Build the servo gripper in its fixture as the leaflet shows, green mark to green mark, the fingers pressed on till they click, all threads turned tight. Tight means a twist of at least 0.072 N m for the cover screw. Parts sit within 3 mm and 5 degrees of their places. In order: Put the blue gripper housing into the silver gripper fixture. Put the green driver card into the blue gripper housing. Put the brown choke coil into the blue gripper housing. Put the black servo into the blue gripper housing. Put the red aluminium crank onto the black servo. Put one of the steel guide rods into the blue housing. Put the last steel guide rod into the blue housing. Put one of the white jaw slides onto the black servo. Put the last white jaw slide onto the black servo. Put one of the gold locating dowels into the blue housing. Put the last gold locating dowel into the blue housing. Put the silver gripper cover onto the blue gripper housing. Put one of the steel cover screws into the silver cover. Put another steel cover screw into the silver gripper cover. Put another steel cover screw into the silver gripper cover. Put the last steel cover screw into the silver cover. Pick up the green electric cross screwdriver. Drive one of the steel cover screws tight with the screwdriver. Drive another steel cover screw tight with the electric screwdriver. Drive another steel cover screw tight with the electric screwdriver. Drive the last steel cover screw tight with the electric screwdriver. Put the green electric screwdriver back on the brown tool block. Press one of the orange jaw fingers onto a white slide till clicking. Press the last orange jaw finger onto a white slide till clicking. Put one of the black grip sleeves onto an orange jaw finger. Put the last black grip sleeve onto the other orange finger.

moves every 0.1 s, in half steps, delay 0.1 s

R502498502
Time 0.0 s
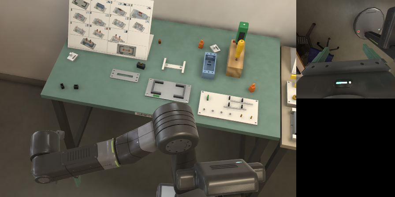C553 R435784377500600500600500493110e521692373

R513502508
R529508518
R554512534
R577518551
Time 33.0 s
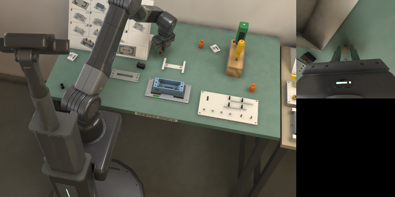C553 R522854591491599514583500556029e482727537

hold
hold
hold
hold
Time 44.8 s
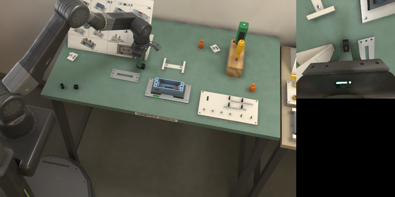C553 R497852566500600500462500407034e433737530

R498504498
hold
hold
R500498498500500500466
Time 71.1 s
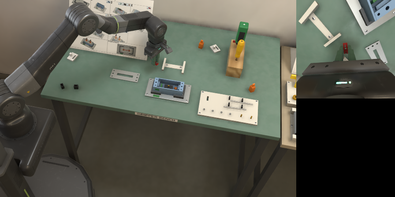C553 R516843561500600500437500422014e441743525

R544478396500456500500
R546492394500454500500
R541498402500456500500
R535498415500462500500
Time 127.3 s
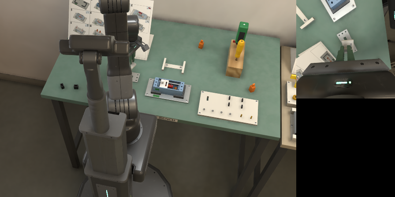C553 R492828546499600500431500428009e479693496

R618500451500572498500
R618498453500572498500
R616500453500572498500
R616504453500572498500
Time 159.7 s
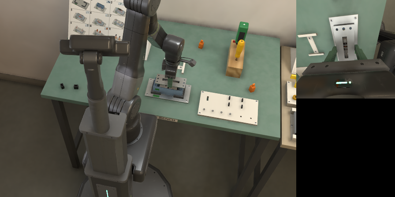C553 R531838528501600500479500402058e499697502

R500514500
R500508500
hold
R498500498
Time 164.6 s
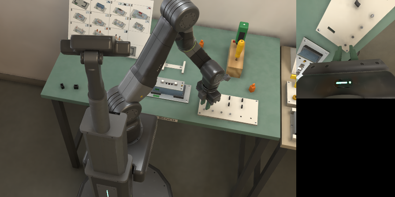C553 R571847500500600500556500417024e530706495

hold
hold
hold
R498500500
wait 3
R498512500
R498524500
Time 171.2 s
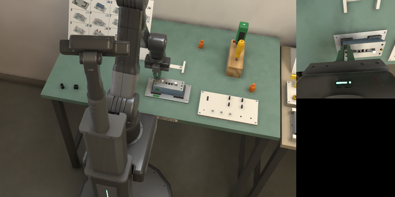C553 R517842536502600500598498479008e492698508

R500502500500500500506
hold
hold
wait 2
R500494498
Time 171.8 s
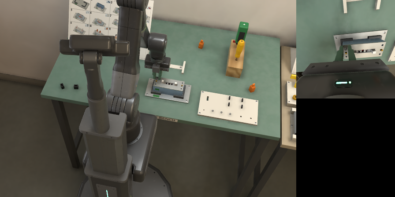C553 R517842536502600500598498479014e492699508

R500486498
R500480498
R498482498
R498488498
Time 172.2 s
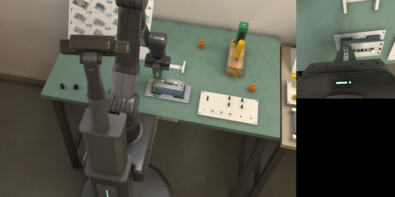C553 R517839536502600500598498479014e491697504

R500494500
hold
hold
hold
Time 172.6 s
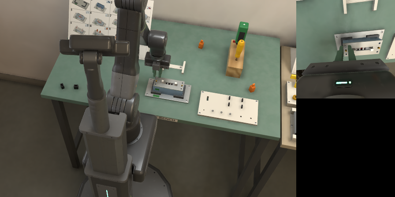C553 R517838536502600500598498479014e491697504

R511486492500504500509
R525474482500510500500
R555474465500520500500
R585482448500530500500
R604490439500534500500
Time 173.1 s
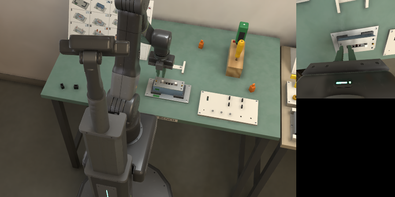C553 R525834531502600500595499469023e495695497

R609496436500536500500
R609500434500538500500
R609500434500540500500
R611500432498540498500
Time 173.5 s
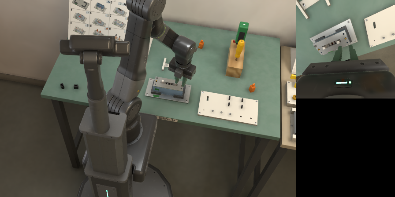C553 R548833517500600500583500444023e507696493

R611502434498538498500
R607512437500536500500
R600526440500536500500
R576548454498528498500
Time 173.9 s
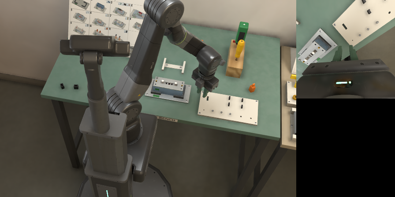C553 R572834503499600501564501424023e523701490

R548564472498516498500
R522558486500508498500
R505540495
R498518498
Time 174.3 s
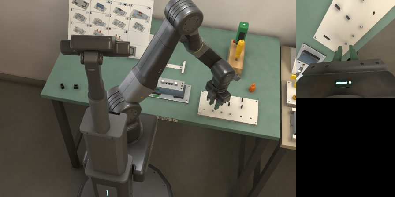C553 R581846498500600500555500417023e535708493

hold
hold
hold
R498500500
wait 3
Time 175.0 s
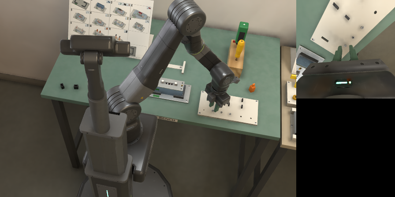C553 R581848498500600500555500417023e536708493

R498512500
R498524500
R498526500
R496522499
R496512499
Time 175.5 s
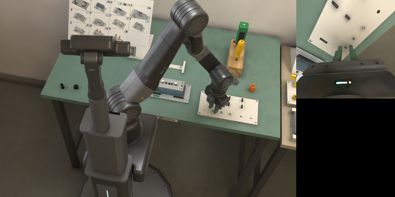C553 R581852498500600500555500417023e539711495

hold
R500498500
hold
R498500500500500500477
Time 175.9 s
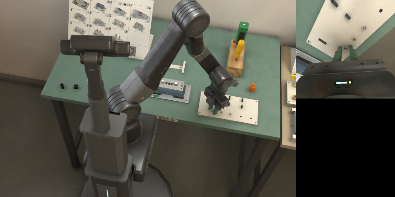C553 R581854498500600500555500417023e540712495

hold
hold
hold
hold
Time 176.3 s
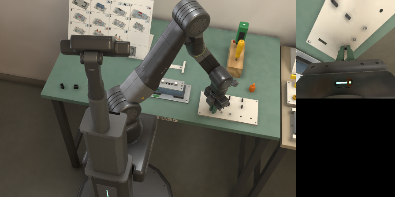C553 R581854498500600500555500417008e540712495

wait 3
R498496498
R498482498
R496466501500498500500
R486444504500496500500
R470430513500490500500
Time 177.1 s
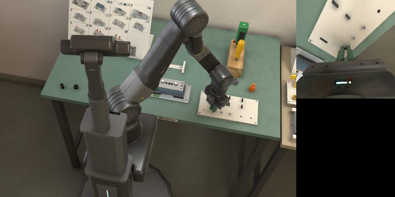C553 R580849498500600500556500417008e534707493

R435436526500478500500
R403456542500468500500
R384478549500462500500
R381494551500460500500
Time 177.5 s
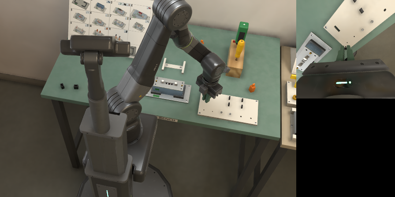C553 R565837505501600500570499429008e516699492

R381500551500460502500
R379500552500460502500
R379500552500460502500
R382500551502460502500
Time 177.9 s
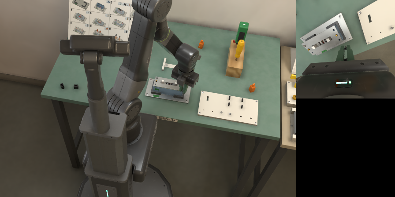C553 R539837516501600499588499452008e501695496

R394500545502466502500
R411502538500472502500
R435502526500478502500
R458500517500486502500
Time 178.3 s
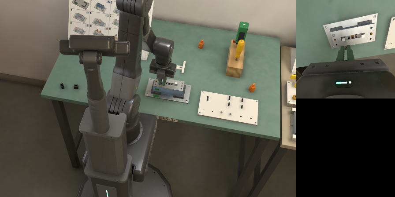C553 R519837525501600499597499475008e491694498

R481500509502494502500
R494500503
hold
hold
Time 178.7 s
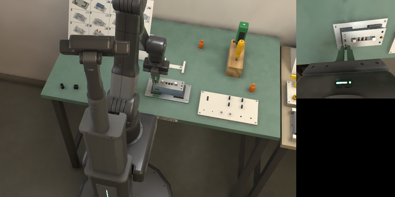C553 R515837527500600500598500479008e490694498

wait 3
R500506500500500502500
R500510502501500504500
R500512502
R500510500
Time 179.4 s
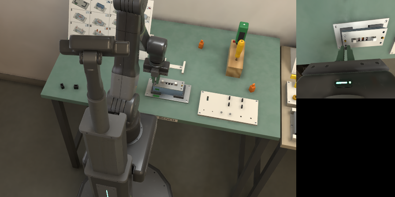C553 R515839527498600501598502479008e491695500

R500508500
R502504500
R500504500
hold
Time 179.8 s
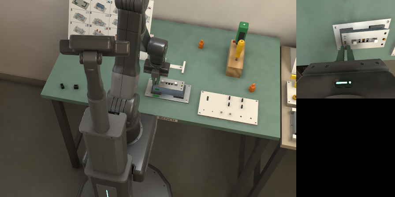C553 R515840527498600501598502479008e491696502

R498502498
hold
R500500498
R502500498
R502502498
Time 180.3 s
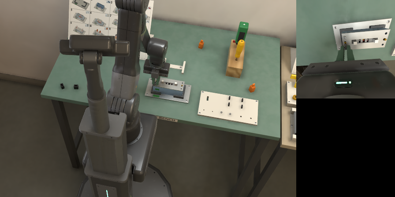C553 R515841527498600501598502479008e492696502

R500502500
R498504500
R498504500
R500504498
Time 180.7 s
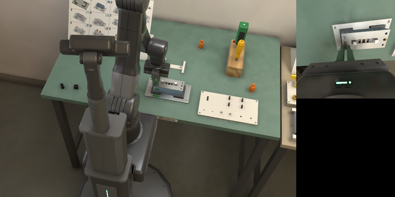C553 R515841527498600501598502479008e492697504

hold
hold
R500500500500500500510
R500500500500500500506
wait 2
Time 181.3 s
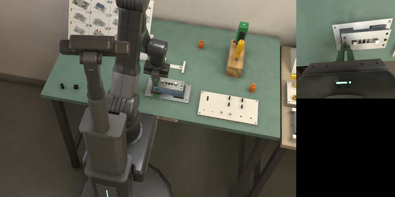C553 R515842527498600501598502479014e492697504

hold
hold
R500494498
R500486498
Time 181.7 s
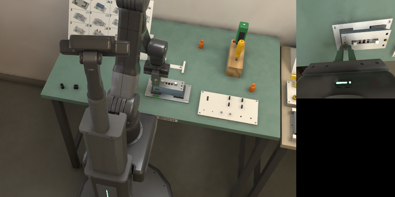C553 R515841527498600501598502479014e492697503

R500482498
R500482500
R500488500
R500494500
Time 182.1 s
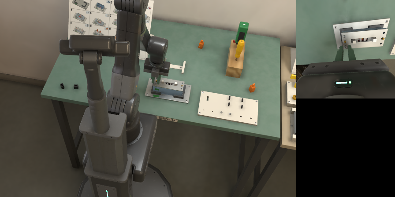C553 R515838527498600501598502479014e491695499

hold
hold
R509486494500502500509
R524474488500504500500
R555474477500510500500
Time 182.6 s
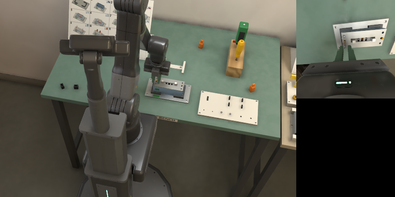C553 R517836527498600501598502478014e491694495

R584482465500516500500
R603492458500520498500
R608496455500522498500
R610500454498522498500
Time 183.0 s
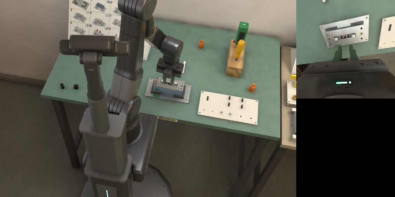C553 R535833519498600501594502466023e500694492

R612500454498522498500
R614500452498522498500
R614500452499522496500
R612500452499522496500
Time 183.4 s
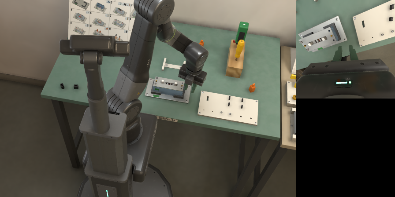C553 R559833509498600501587502451023e514697490

R610502454498522498500
R609516457498520498500
R599532460498518498500
R570550471498514498500
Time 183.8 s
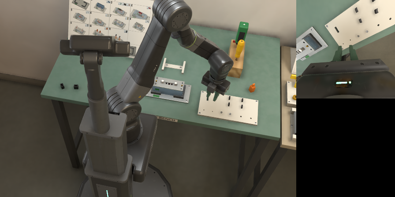C553 R582835499499600501579501439023e530704489

R540560482500508498500
R517552491500504498500
R506536497
R498518500
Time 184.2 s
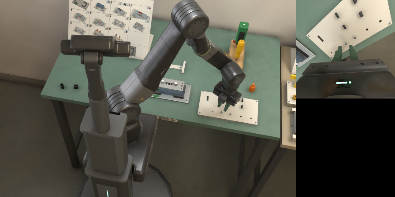C553 R591846496499600500575501434023e540711491

R498506500500500498500
hold
hold
hold
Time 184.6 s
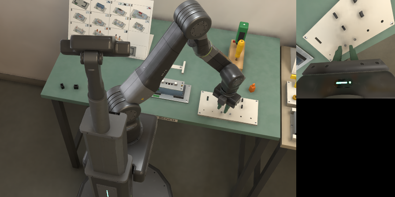C553 R591848496500600500575500434023e541711491

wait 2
R496512501
R496524501
R498526500
R498520500
R498512500
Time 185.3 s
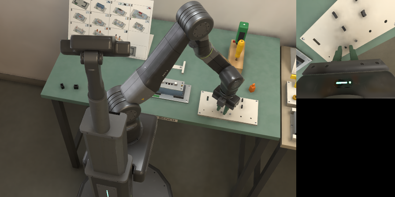C553 R590852496500600500575500434023e544714493

hold
hold
hold
R498498498500500500477
hold
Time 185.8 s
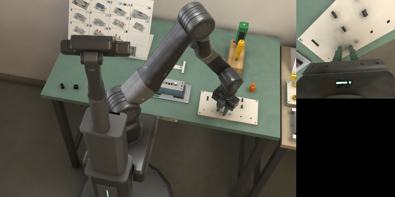C553 R590853496500600500575500434023e544714493

hold
R498500500
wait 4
R498492500
R498476500
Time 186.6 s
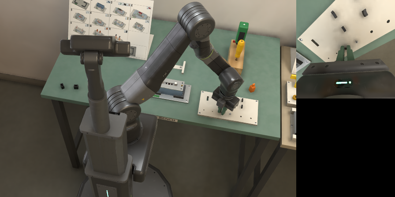C553 R590853496500600500575500434008e544714493

R492456503502498500500
R485436508502496500500
R464432526500488500500
R433444549498478500500
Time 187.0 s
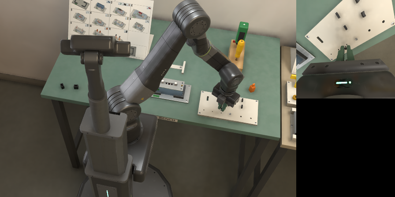C553 R588843498500600501577500436008e534707491

R409466567498470500500
R400486574500468500500
R398496575500466502500
R398500575500466502500
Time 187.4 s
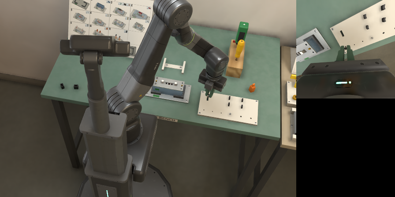C553 R570837512501600499589499454008e519701496

R406500570502470500500
R418500559502474500500
R436500546502480502500
R457500533500486502500
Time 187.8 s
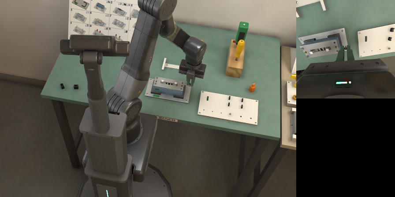C553 R551837526501600500597499474008e509699501

R476500518500492502500
R491500506
hold
hold
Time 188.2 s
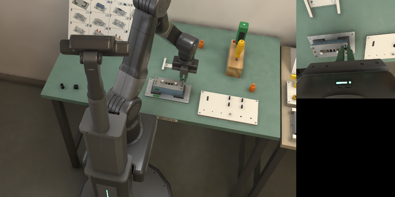C553 R547837530500600500598500479008e507699502

hold
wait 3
R498504500502498500500
R498510500
R498512498502500500500
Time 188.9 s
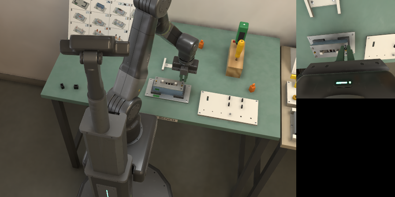C553 R547838530500600501598500480008e508700503

R498510498
R498506500
R500506500
R500504500
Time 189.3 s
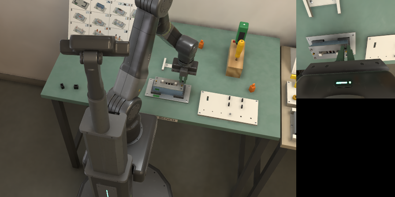C553 R547840530500600501598500479008e509701505

R498502500
R496500499
hold
R500500498
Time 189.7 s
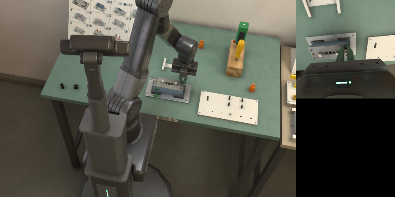C553 R546841530500600501598500479008e509701505

hold
hold
R500502500
R498504500
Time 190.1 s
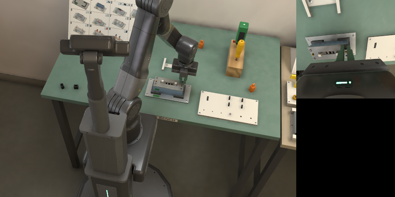C553 R547841530500600501598500479008e509701505

R498504498
R498502498
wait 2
R500500498500500500510
R500500498500500500506
hold
